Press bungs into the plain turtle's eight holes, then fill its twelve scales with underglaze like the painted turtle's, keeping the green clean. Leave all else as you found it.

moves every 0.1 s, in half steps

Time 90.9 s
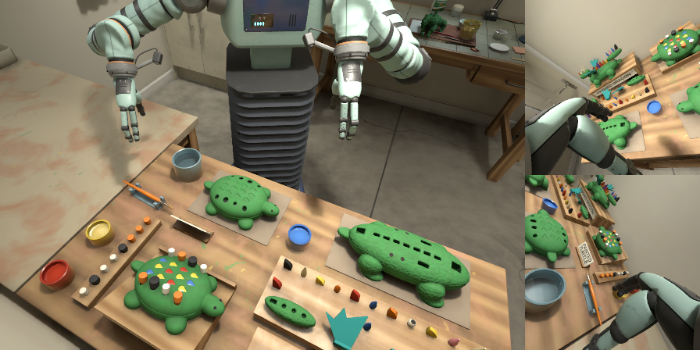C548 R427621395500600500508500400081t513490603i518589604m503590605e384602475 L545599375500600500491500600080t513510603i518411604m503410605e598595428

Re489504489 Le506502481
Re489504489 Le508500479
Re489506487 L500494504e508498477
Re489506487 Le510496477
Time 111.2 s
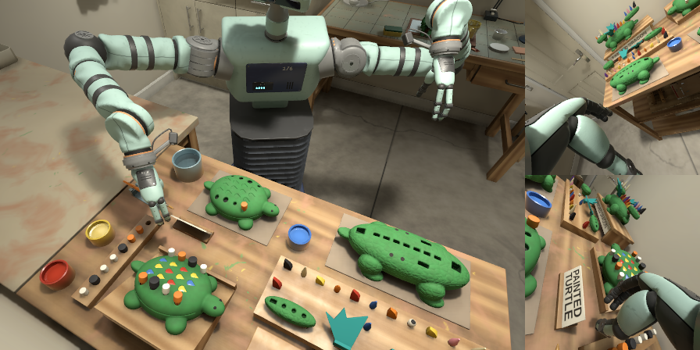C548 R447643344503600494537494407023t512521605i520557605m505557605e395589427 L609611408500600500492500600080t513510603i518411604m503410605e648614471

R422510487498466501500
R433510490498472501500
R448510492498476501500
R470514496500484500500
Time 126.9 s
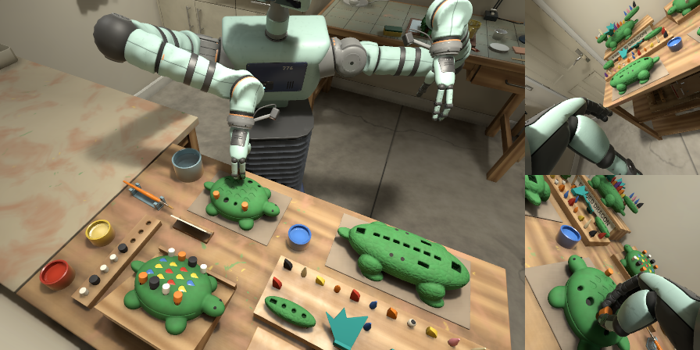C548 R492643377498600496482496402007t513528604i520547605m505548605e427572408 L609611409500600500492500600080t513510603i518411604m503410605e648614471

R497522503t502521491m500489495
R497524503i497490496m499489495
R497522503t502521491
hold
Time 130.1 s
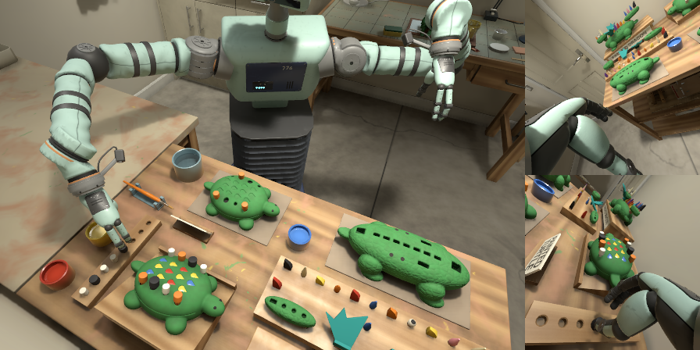C548 R428645331504600495555494416026t513520605i520558606m505558605e396595423 L609611408500600500492500600080t513510603i518411604m503410605e648614471

R486516494498494501500
R496508499
hold
hold
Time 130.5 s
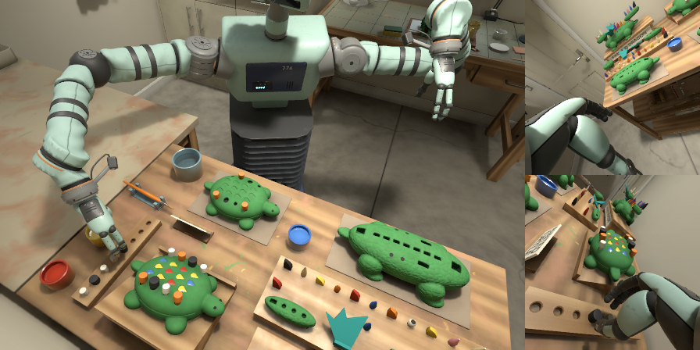C548 R427648330504600495557493418026t513520605i520558606m505558605e397597421 L609611408500600500492500600080t513510603i518411604m503410605e648614472

hold
hold
R503508503t500507500i500494500m500495500
R503518503
R502522501i500493500m500495500
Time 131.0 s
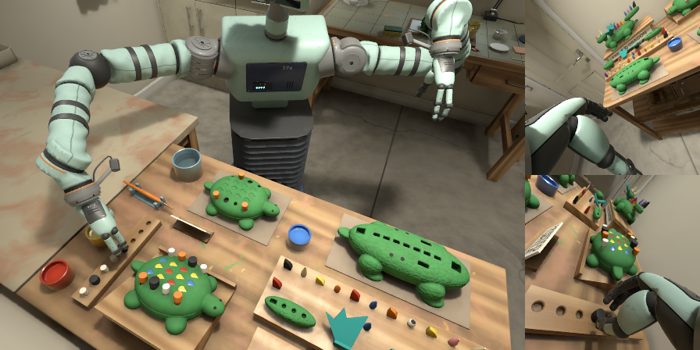C548 R427650330504600495557493418018t513524605i520554606m505555605e397598421 L609611408500600500492500600080t513510603i518411604m503410605e648614471

R502520501t500506500i500493500m500495500
R501512502t500505500i500493500m500495500
Rt500501500i499497500m500499500
Rt500506498i499496498m500498499
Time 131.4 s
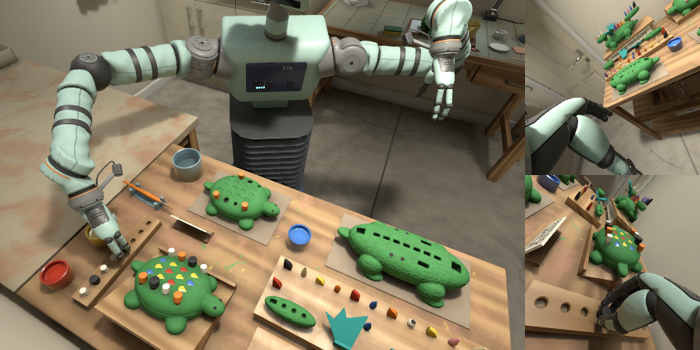C548 R427653329504600495557493418011t513527605i521550607m505552606e397599421 L609611409500600500491500600080t513510603i518411604m503410605e648614471

R501498502t501512495i498494497m500496497
R501488502t502516494i498493497m500494497
R501474502
R504454505500502500500t502513496
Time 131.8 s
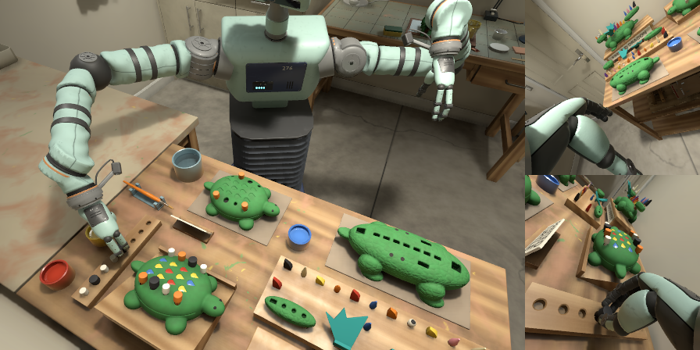C548 R427651329504600495557493418010t513528604i520550606m506552605e397598421 L609611408500600500492500600080t513510603i518411604m503410605e648614471

R511438509500504500500
R528442517498508501500i499492497e503468510 Le499500496
R547454526498514501500
R567462537500520500500
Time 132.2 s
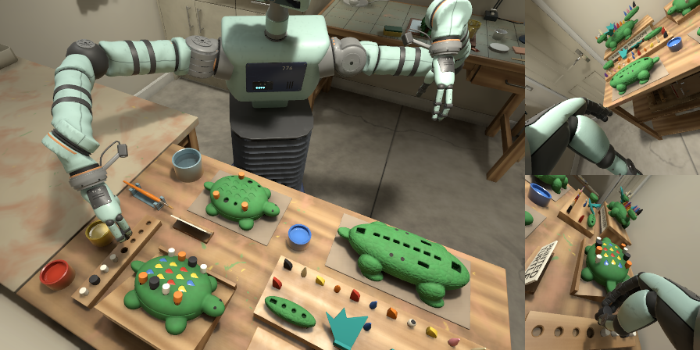C548 R433640333504600494551493414010t513528604i521549606m506552605e396592424 L609611408500600500491500600080t513510603i518411604m503410605e648614471

R581470544502524499500
R588480548500528500500
R591488549500528500500
R588492548502528499500
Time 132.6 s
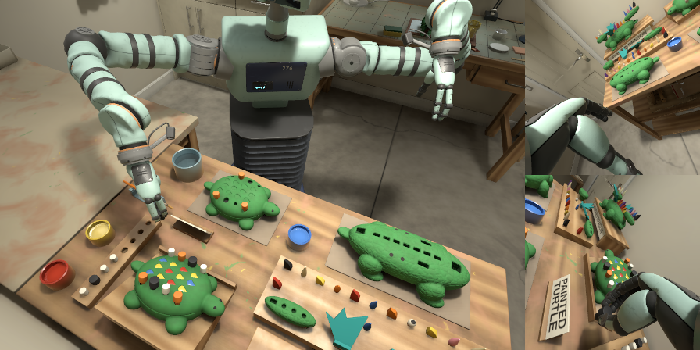C548 R452635343501600493533493406010t513528604i521549605m506552605e397586425 L609611408500600500491500600080t513510603i518411604m503410605e648614471

R588496548501528498500
R588500548499528498500e540474466
R586500549500528500500
R579500544500526500500
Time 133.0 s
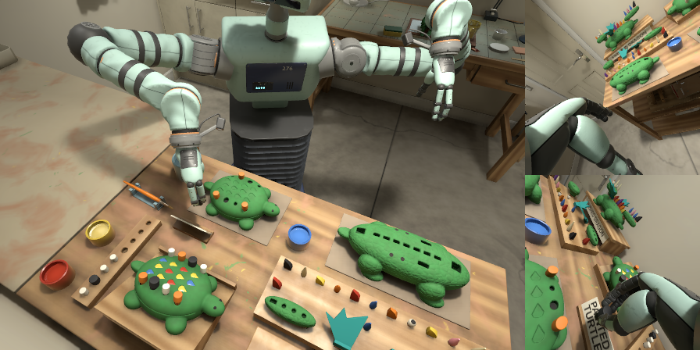C548 R472636353500600493512493401010t513528604i521549605m506552605e406580419 L609611408500600500491500600080t513510603i518411604m503410605e648614471

R567500538499522498500
R545500527501514498500
R525500516502508499500
R510498507
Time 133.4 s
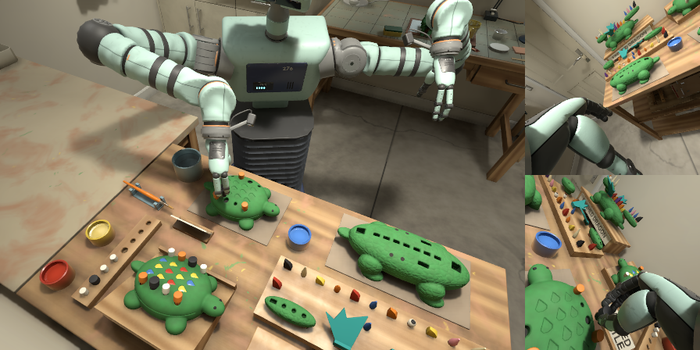C548 R483636359499600493501493400010t513528604i521549605m506552605e415577413 L609611408500600500492500600080t513510603i518411604m503410605e648614471

hold
R499498502
R499498502
R499498502
R498504501502500499500
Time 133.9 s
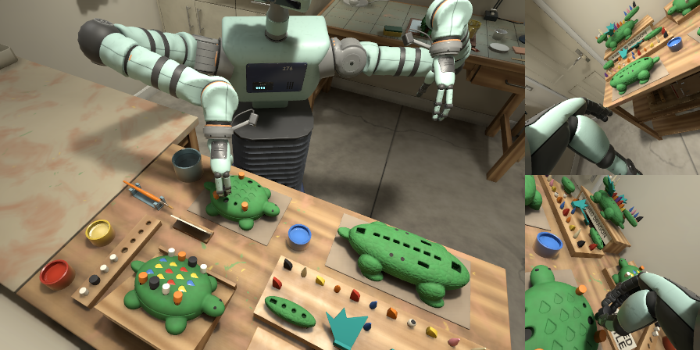C548 R483636359499600493500493400010t513528604i521549605m506552605e415577412 L609611408500600500492500600080t513510603i518411604m503410605e648614471

R500512500504500501500t503514496
R500512500
R498508501
R497508503
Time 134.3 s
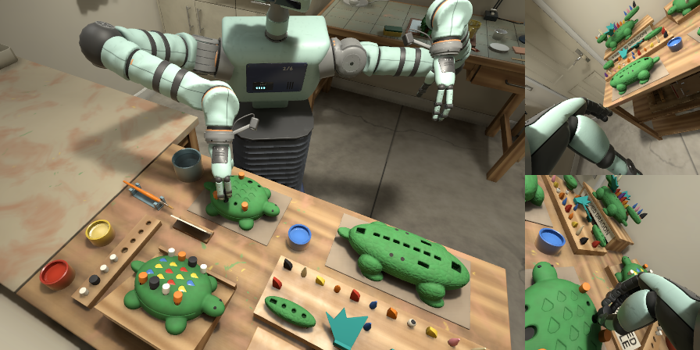C548 R484639359499600495500495400010t513528605i521550605m506552605e416578411 L609611408500600500492500600080t513510603i518411604m503410605e648614471

R499510502
R499510502
R499510502
R499512502
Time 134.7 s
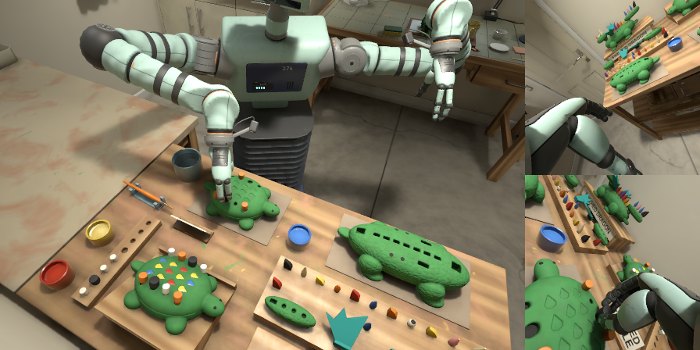C548 R483641359499600495500495400009t513528605i521550605m506551605e416579411 L609611409500600500491500600080t513510603i518411604m503410605e648614471

R499514502
hold
hold
hold
